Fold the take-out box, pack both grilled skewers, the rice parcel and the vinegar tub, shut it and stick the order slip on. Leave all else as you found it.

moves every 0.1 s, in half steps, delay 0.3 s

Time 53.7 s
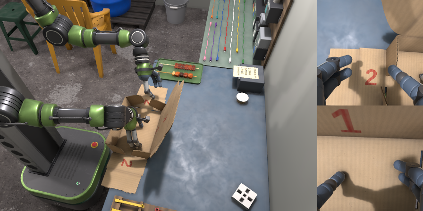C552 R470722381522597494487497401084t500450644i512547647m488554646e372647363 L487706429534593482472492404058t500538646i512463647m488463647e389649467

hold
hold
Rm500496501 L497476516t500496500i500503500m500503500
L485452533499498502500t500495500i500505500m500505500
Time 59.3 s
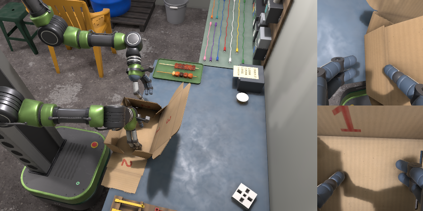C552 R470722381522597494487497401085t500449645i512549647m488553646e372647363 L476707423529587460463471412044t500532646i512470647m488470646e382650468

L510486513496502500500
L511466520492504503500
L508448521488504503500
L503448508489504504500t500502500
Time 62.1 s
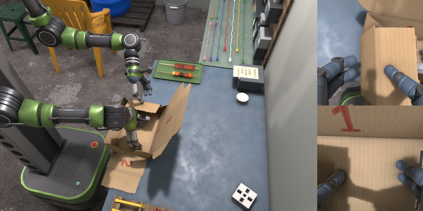C552 R470722381522597494487497401085t500449645i512549647m488553646e372647363 L476706421530587461465472411045t500532645i512470647m488470646e381651468

hold
R492520499t500496501i500505500m500501501
R492500499t500476498i500526497m500522498
R491478500t500457488i500541489m500543488 Lt500497501
R491456505t500453483i500542484m500545482
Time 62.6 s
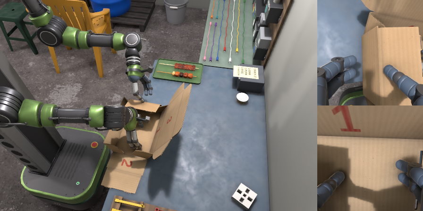C552 R470722381522597494487497401085t500449645i512549647m488553646e372647363 L476706422530587460464471411044t500531645i512470647m488470646e382651468

R491426505t500468484i500530485m500530484
R483414503t500484489i500517489
R474408495504506502500t500493494 Lt500498500
R470412484513516506500t500496496
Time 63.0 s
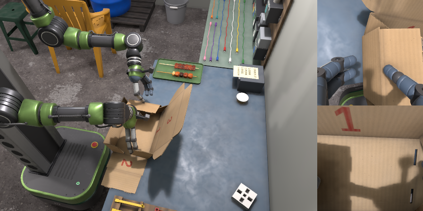C552 R469718381520598491487494401126t500407634i512590637m488594635e370647364 L477707422529587460464471411043t500531646i512470647m488470646e382651468

R464434464528536515500 Lt500501500
R460458443540552522500t500498498 Lt500503500
R457478430551564527500 Lt500503501
R456486426555568529500t500499499 Lt500504501
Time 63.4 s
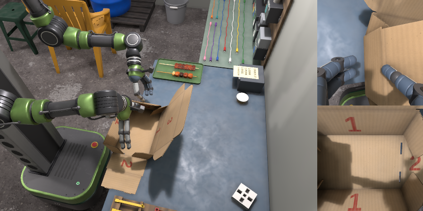C552 R465703380518598494482497402126t500398627i512600630m488601629e365649363 L477707422530587460464471411040t500527645i512470647m488470646e381651468

R456490426556570527500t500499499 Lt500504501
R455490425556570527500
R455490425556570527500 Lt500503501
R455490425555568529500 Lt500503501
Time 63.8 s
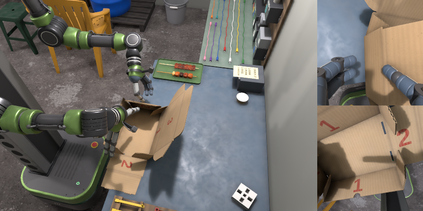C552 R458698369505598519446518418126t500398627i512600630m488601629e361650359 L477707422530587460464472411042t500529645i512470647m488470646e381651468

R458492427555568529500
R466496430555568529500
R484500438556570527500 Lt500502500
R504506447556570527500
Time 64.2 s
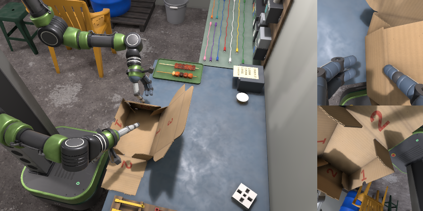C552 R450696357503587548415528455126t500398627i512600630m488601629e355651357 L477707422530587460464472411044t500531646i512470647m488470646e381651468

R522514455555568529500
R533522466551564527500
R538540489536546523500 Lt500501500
R539556515519526515500
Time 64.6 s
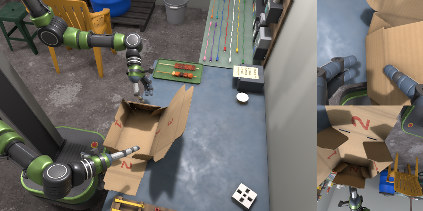C552 R448696347515569571402520502126t500398627i512600630m488601629e351651355 L477707422530587460464472411045t500532646i512470647m488470646e381651468

R535562535507510510500
R525560542502502505500
R517550540
R509540533
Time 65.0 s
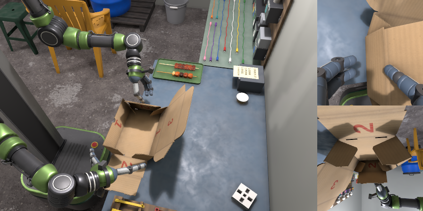C552 R455703346526556579404504529126t500398627i512600630m488601629e353651353 L477707422530587461464472411045t500532645i512470647m488470646e381651468

R505524522
R501512512 Lt500500501
Lt500499500
hold
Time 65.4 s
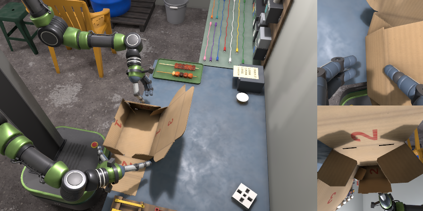C552 R458711352525556579404502529126t500398627i512600630m488601629e357650353 L477707422530587460464472411045t500532645i512470647m488470646e381651468

hold
hold
hold
R496498500 Lt500501500
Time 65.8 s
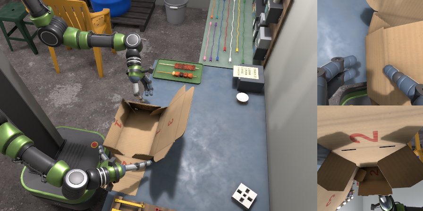C552 R459712353526556579404503529126t500398627i512600630m488601629e357650353 L477707422530587460464472411044t500531645i512470647m488470646e381651468

R496496500
hold
hold
hold
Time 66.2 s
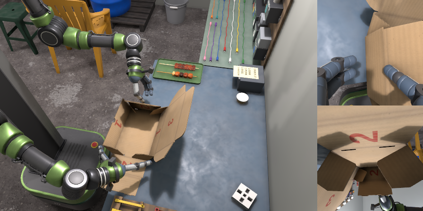C552 R458712353526556579404503529126t500398627i512600630m488601629e357650353 L477707422530587460464472411044t500531645i512470647m488470646e381651468

R501514503495496502500 L500504504497502501500t500500501
R504530506489492504500 L502504510496502500500
R508542512486488507500 L505504513495502502500
R510544513484488506500 L508506517495502502500
R508536517 L508506517495504502500
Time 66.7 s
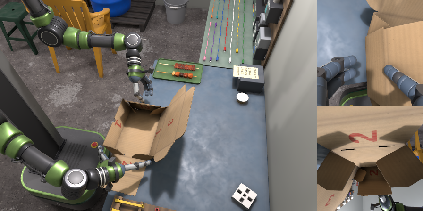C552 R458712353525556579404503529126t500398627i512600630m488601629e357650353 L477707422530587460464471411044t500531645i512470647m488470646e382651468

R508526517493496501500 L508506517494504499500
R505514513497498501500 L506506511496502500500t500496500
hold
L503506503t500495499
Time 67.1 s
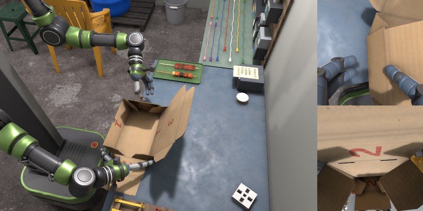C552 R460720355518563576403501522126t500398627i512600630m488601629e362649352 L478707424528585456463467413047t500534646i512470647m488470646e384650469

R499500502 Lt500494499
Lt500493499
hold
Lt500493499
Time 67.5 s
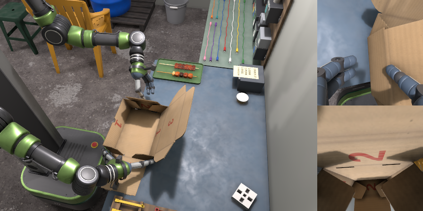C552 R460722357517564575402501521126t500398627i512600630m488601629e363649352 L478707425527584453462465415047t500534646i512470647m488470646e385650469

hold
Lt500493500
Lt500493500
hold
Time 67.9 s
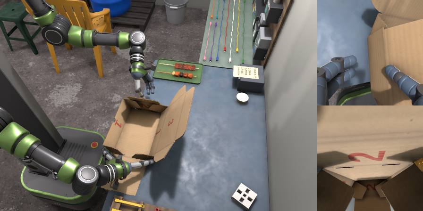C552 R460722357517564575402501521126t500398627i512600630m488601629e363649352 L478707425527584453462465415046t500533645i512470647m488470646e386650469

R501502503 L503506503
R501502507 L504506506
L504506506
hold
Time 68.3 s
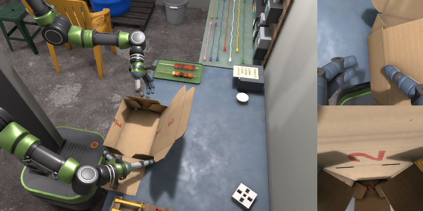C552 R460722357517564575402501521126t500398627i512600630m488601629e363649352 L478707425527584453462464415044t500531645i512470647m488470646e386650469

R499500502
hold
hold
hold
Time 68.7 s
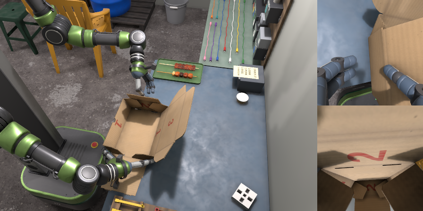C552 R460722358517564575402501521126t500398627i512600630m488601629e363649352 L479707426527584453462464415043t500530645i512470647m488470646e386650469

Rt500509507i500490506m500490506 L503506503
Rt500513509i500487508m500487508 L502506505
Rt500505503i500487508m500487508 Lt500496500
R499498502t500499499i500501499m500501500 L501506503
Rt500499500i500502499m500501500 L501506503503498499500t500497500
R501496503t500506505i500499501m500497502
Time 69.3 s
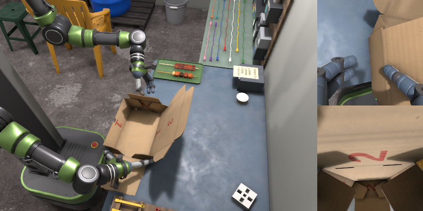C552 R461722358517564575402501522126t500402631i512593634m488595633e363649352 L479707426527584453462465415042t500530645i512470647m488470646e386650469

R502494501t500513508i500491505m500489506 Lt500498500
hold
Rt500510505i500492503m500491504
Rt500511506i500491505m500489506 Lt500499500
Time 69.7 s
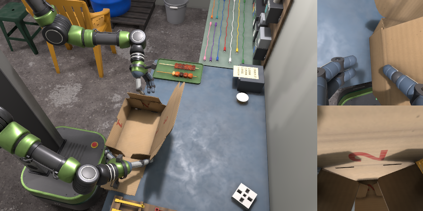C552 R461722358517564575402501522126t500405633i512590637m488593635e363649352 L479707426527584453462465414042t500529645i512470647m488470646e386650469

Ri500493504
hold
Rt500506503i500496502m500492504
Rt500506504i500495503m500492505
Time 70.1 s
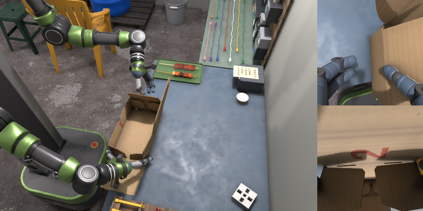C552 R461721357518564575402501522126t500413637i512581641m488586638e363649352 L479707426527584454462465414043t500530645i512470647m488470646e386650469

Rt500504502i500496502m500494503
Rt500502502i500498502m500496503
Rt500501501i500499501m500497502 Lt500499500
Ri500501500m500498501
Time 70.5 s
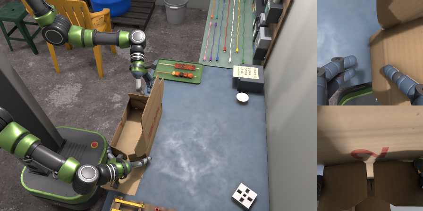C552 R461721357517564575402501522126t500417640i512577644m488582641e363649352 L479707426527584454462465414043t500531645i512470647m488470646e386650469

Rt500501500m500498501
Ri500502499m500499501
Rt500501500 L497496497t500498501
Rt500500501i500502499 L494482489500502500500
R499500502m500498501 L491468481497504501500
L490454474496504500500
Rt500501500 L486462467495504502500t500502500
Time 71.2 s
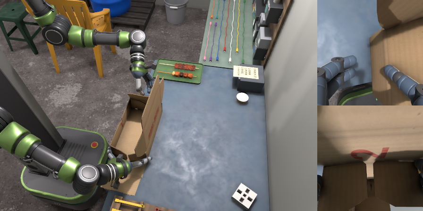C552 R461721358517564575402501521126t500415639i512579644m488584641e363649352 L479707426527585454462465414043t500530646i512470647m488470646e385650469

Rm500497501 L485482460495502502500t500504500
L484506458493502501500
Ri500501499 L486528463491504500500t500505500
L489540471495504502500
